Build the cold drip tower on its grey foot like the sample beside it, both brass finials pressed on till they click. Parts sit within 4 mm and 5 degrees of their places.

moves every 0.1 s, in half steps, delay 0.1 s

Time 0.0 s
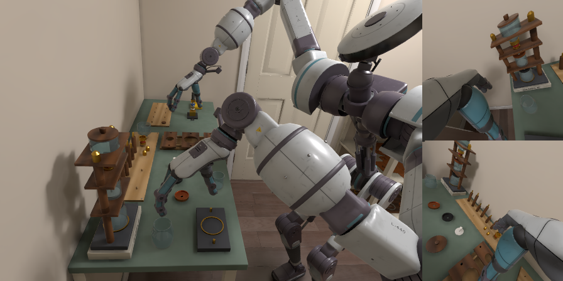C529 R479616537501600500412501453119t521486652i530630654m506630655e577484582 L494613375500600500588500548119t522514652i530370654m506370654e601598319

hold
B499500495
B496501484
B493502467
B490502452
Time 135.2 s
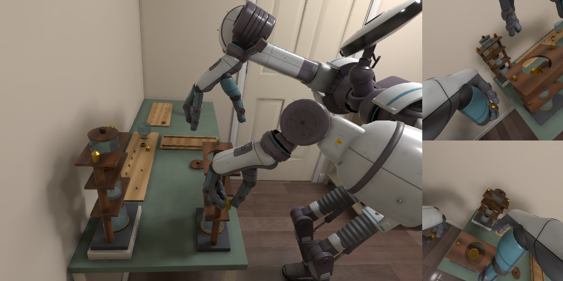C529 R508573413521598493402521497109t521495653i533623656m509624654e532540531 L517601365499600499600501492008t521458653i534431655m509429654e637573303

R438518589501496504500t500510500m500490500 L491432569500490500500
R441534585501496504500t500511500i500495499m500489500 L493442568500492500500t501489497m499506498
R443542583501496504500t500511500i500492499m500489500e506532579 L496456566500494500500
R445548582501496504500t500511501i500490500m500489501e509528574 L497478552
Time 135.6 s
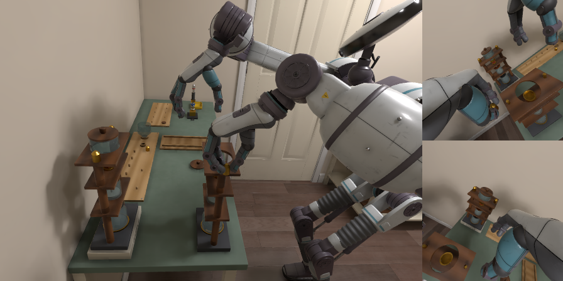C529 R495576431518598494402518494085t521507653i533615655m509612654e532546547 L516587379499600499600501499008t521458653i534431655m509429654e623571306

R445550580501496506500t500511500i500490500m500490500 L497498536
R446556578501498506500t500509500i500490500m500490500 L498508516
R448556574501496506500t500508500i500490500m500489500 L499506504t501492498i499503499m500504498
R450560574503496506500t500508500i500489500m500489500 L500504500
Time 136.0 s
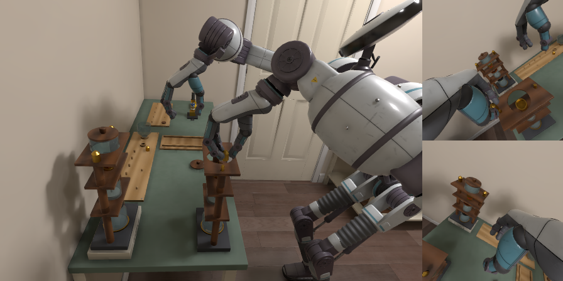C529 R484586448514599495401514492058t521521653i533602654m509598654e534553562 L515585388499600499600501500008t521458653i534431655m509429654e615570308

R450562574501496506500t500508500i500489500m500489500e518536563
R450564574501496506500t500508500i500489500m500495500e520534561 Lt500492498i499504499
R450566572501496506500t500502500i500495500m500495500e519538555
R453566571501496506500t500503500i500495500e520540551
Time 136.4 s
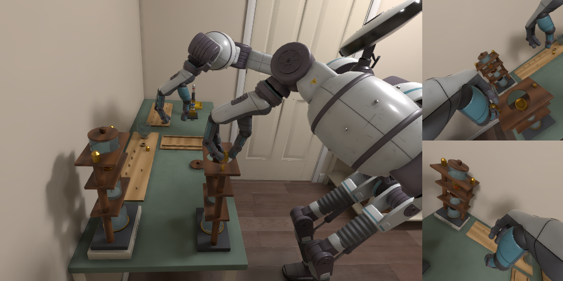C529 R473599464510599497401510489035t521530653i533588655m509585654e537561575 L515586388499600499600501500009t522459653i534430655m509429654e615570308

R453570571501496504500i500499500m500498500e522540551
R451566570501496506500t501506498i500497499m500497499e522538547 L500498498
R453572571501496506500t500500499i501500500m501500500e519540539
R453568569501496506500t500499500i500499500m500501500e523536541
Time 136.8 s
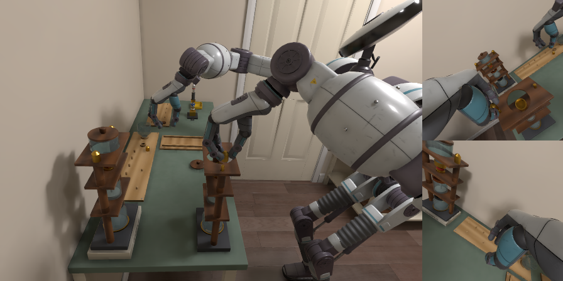C529 R463613479507600498401507486028t522534653i533583654m509582654e542569585 L515586388499600499600501500009t521459653i534430655m509429654e615570308

R455570569501496506500e521534537
R455574569i500499500e520536533
R453572567501496504500e519534527
R451570568501496506500e519534525
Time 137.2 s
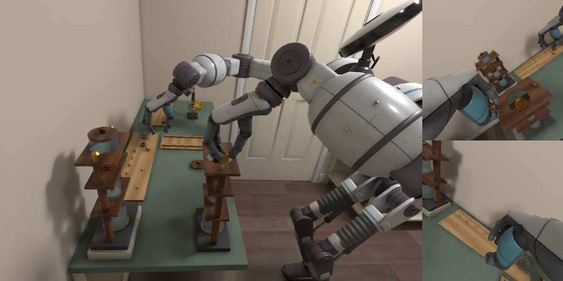C529 R454628493504600499401503483029t521533653i533583654m509583654e546576592 L515586388499600499600501500009t521459653i534430655m509429654e616570308

R453572569e517532522
R455576569499498504500e514532518
R455572567
R460564559
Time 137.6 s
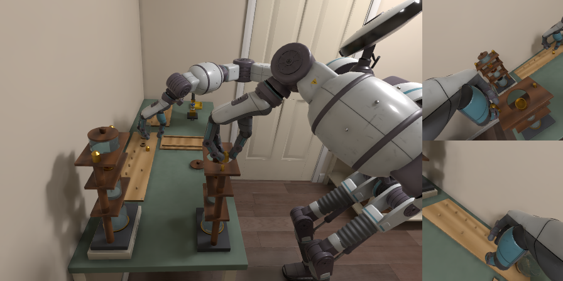C529 R443643507501600500402501481029t521533653i534582654m509583654e549583596 L515586388499600499600501500009t521459653i534430655m509429654e616570308

R465556552502500502500
R475540537 L500500500
R483526522500500502500
R493514511
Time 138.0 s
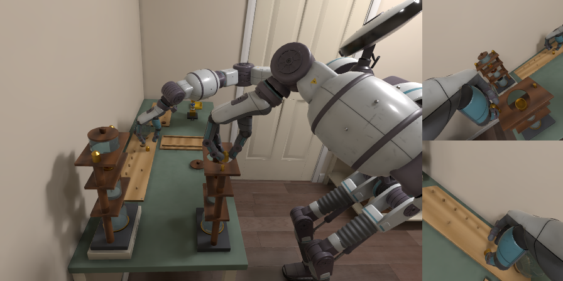C529 R436654518500600500402500480029t521533653i534582654m509583654e550588597 L515586388499600499600501500009t521459653i534430655m509429654e616570308

R497508506
hold
hold
hold
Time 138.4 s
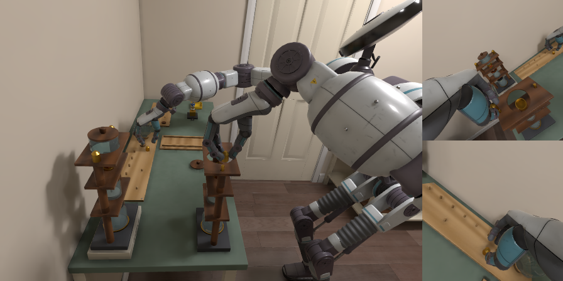C529 R435657520499600500402500480029t521533653i534582654m509583654e551590597 L515586388499600499600501500009t521459653i534430655m509429654e616570308

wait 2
R500518500 L498506500
R500536500500500498500e497510494 L496514499500500502500
R500542500e495510491 L496516501
R498532500t500501500i500499500m500499500 L498512502
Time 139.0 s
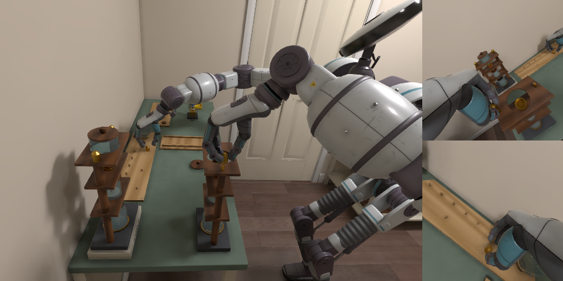C529 R435661520500600500402500480029t521533653i534582654m509583654e550591597 L515588388499600499600501500009t521459653i534430655m509429654e616570308

R500524500t500504500i500496500m500496500 L500510500
R502516500m500496500 L500514500
R500506500t500504500i500496500m500496500 L500518500
Rt500503500i500496500m500496500 L500524500
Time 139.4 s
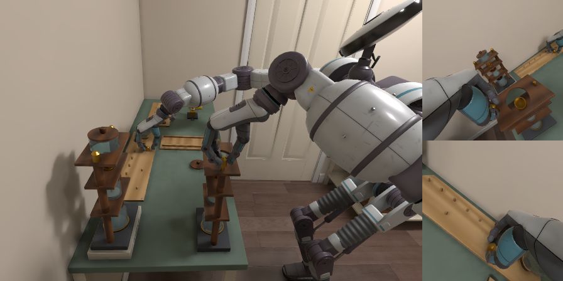C529 R435665520500600500402500480022t522537653i534579654m509579654e550593596 L514590388499600499600501500009t521459653i534430655m509429654e616571308

Rt500503500i500496500m500496500 L500518500
Rt500503500i500496500m500495500 L500510500
Rt500503500i500496500m500495500
Rt500503500i500496500m500495500
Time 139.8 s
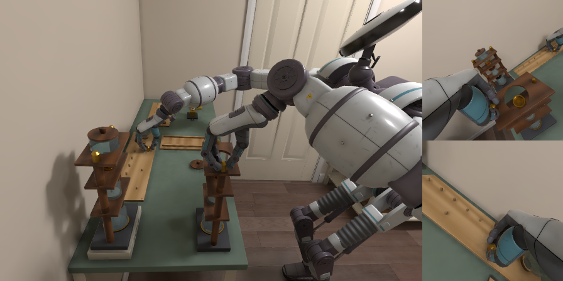C529 R435666520500600500402500480013t522540653i534574654m509574654e550593596 L514593388499600499600501500009t521459653i534431655m509429654e617572307

Rt499499500i500495500m500501500
Ri500495500
Ri500495500 Lt500494499i499503499m500503499
Rt501505499i499500499m500497499 Lt500498500i500501500m500501500
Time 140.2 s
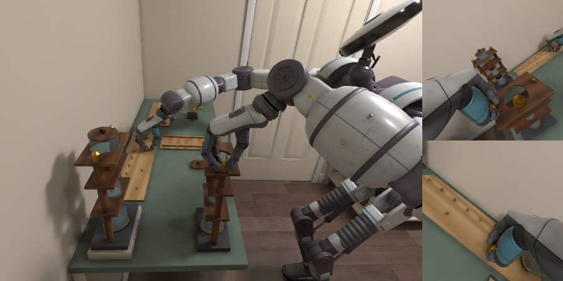C529 R435666520500600500402500480012t521539653i534569655m509574655e550593596 L515593388499600499600501500009t521459653i534431655m509429654e617572307

Rt501508498i499499498m500495498 L500498500t500500499i500499500m500499500
Rt501507499i499500499m500496499 Lt500501500
Rt500506499i500498499m500496499 Li500499500m500499500
Rt500507498i499497499 L500498500t500501500i500499500m500499500
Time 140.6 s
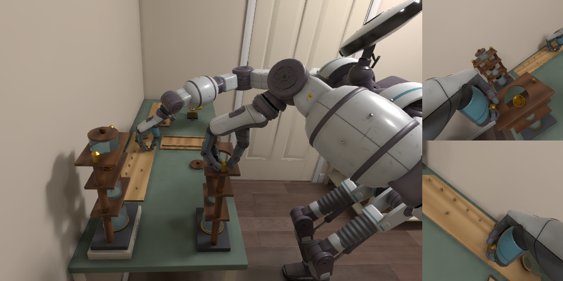C529 R435666520500600500402500480010t522541653i533569654m509573654e550593596 L515593388499600499600501500012t521461653i534429655m509427654e617572308

Ri499496499m500495498 L502496500t500503500i500497500m500497500
Rt500508498 L502488500t500506500i499491500m500492500
L502480500t500497500i499504499m500501500
L500476500t500493500m500504500
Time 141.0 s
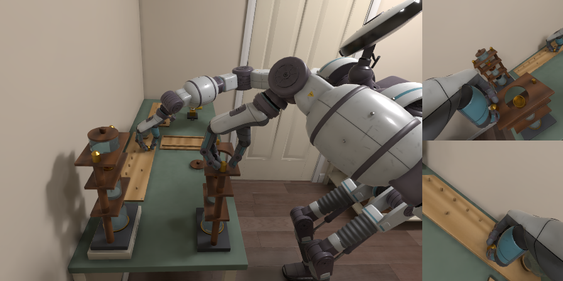C529 R435666520500600500402500480009t522541653i533569654m509573655e550593596 L515592388499600499600501500021t521465653i534424655m509422654e617572308

L500478500m500505500
Rm499494498 L500488500t500494500i500505500m500505500e500488500
Rt500509498 Lt500495500i500504500m500505500e500494500
Lt500495500i500504500m500505500
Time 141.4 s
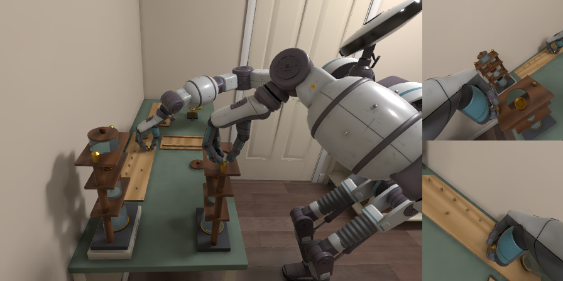C529 R435666520500600500402500480009t522541653i533569654m509573655e550593596 L515588388499600499600501500004t521456653i534433655m509429654e616570308

L500504500t500495500i500502500m500505500
Rt499509497m500494497 L498506500m500501500
Rt499510497 L500516500t500495498i500502499m500502499
L500522500t501491497i499505498m500504498
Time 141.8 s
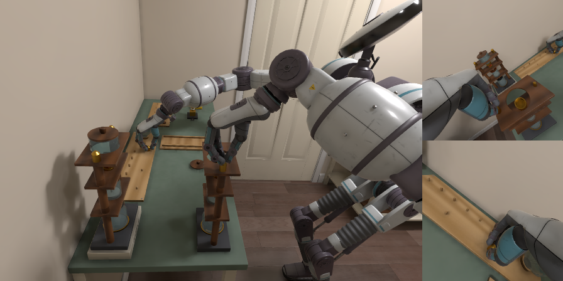C529 R435666520500600500402500480008t521542653i533569654m509573655e550593596 L515589388499600499600501500000t521451653i534435655m509433654e616571308

L498528502t501493498i499505499m500503499
L496536501t500495499
L496544501i499504499
hold
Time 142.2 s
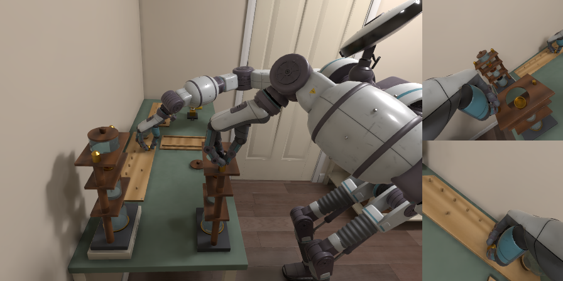C529 R436665520500600500402500480008t521542653i533569654m509573655e550593596 L515590388497600499600503500000t523448653i534437655m509436653e617571308

hold
L498522500
L500504500
L498492500
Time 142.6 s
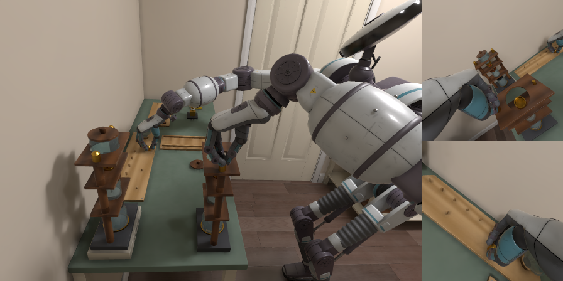C529 R435666520500600500402500480008t521542653i533569654m509573655e550593596 L515590388498600499600502500000t522448653i534437655m509435653e617572308

L500484500t500497499i499503499m500501500
L502484500t501500500i500499500m500499500e500490500
Lt500503500i500495500m500497500
L500504500t500507500i501492500m500493501
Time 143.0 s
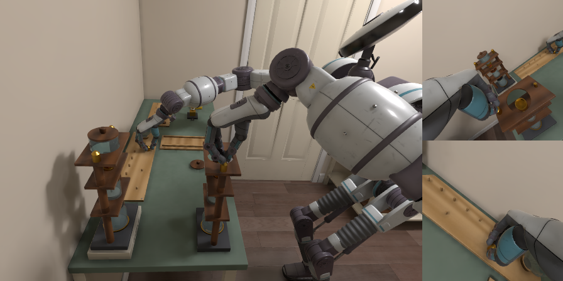C529 R435666520500600500402500480008t521542653i533569654m509573654e550593596 L515588388498600499600502500000t522449653i534436655m509435653e616571308

L500518500t500510500i500488501m500490501
L500526500t500512501i500490500m500489501
L500528500t500498500i499505499m500502500
L500520500t500494500i500508499m500505500
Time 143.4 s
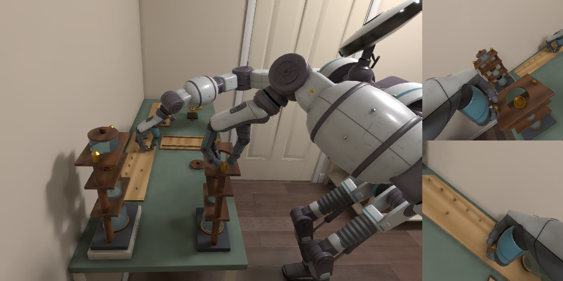C529 R435666520500600500402500480008t521542653i533569654m509573654e550593596 L515591388499600499600501500016t522460653i534424655m509424654e617571308

L500510500
L500506500t500496499i499501499m500501499
Lt501491497i498502498m500502498
L498506500t501487496i498505498m500505498
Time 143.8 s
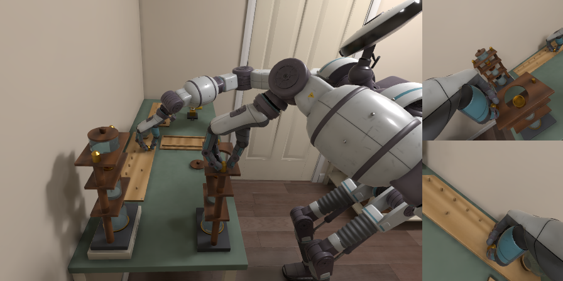C529 R435666520500600500402500480008t521542653i533569654m509573654e550593596 L515593388498600499600502500010t521458654i534429655m509427655e618572307

Lt501487496m500505498
L500500500
L500496500
L500494500m499506498
hold
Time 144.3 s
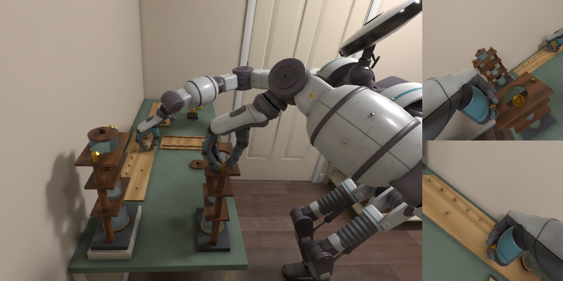C529 R435666520500600500402500480008t521542653i533569654m509573654e550593596 L515593388499600499600501500009t521456653i534428655m509427654e618572307

L500496500
hold
hold
hold
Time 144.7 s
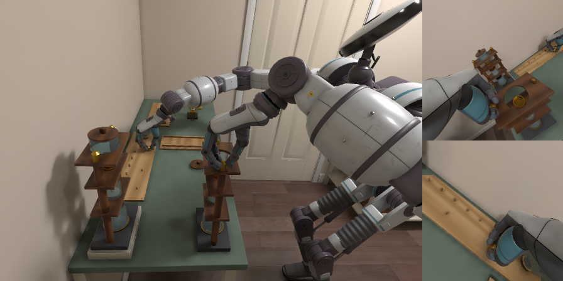C529 R435666520500600500402500480008t521542653i533569654m509573654e550593596 L515592388499600499600501500008t521456653i534428655m508427655e617572308

hold
R500492500 L500504500
R500482500 L500510500t501491497i499505498m500504498
R502468496 L500510500t500497499i500502499m500501499
R507458491 Lt500501500i500499500m500499500
R517446478500498500500t498510497i500497499m500493497
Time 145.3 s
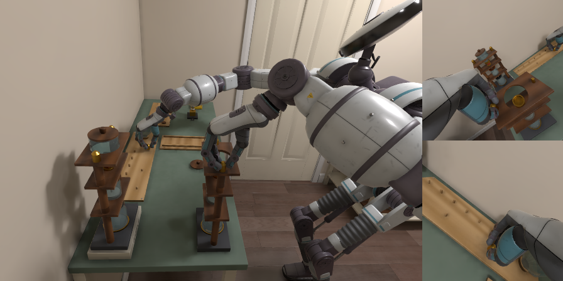C529 R435662520500600500402500480008t521542653i533569654m509573654e550592596 L515593388498600499600502500009t521457653i534429655m508427654e618572307

R527436465500496500500e499468506 Li500499500m500499500
R538426452500492500500e499462506 Lt500501500i500498500m500499500
R546420443500492500500e496462501 L500496498t500503500i500496500m500497500
R550420438500490498500t499508497i500499499 L502484498t500507500i500492500m500493500
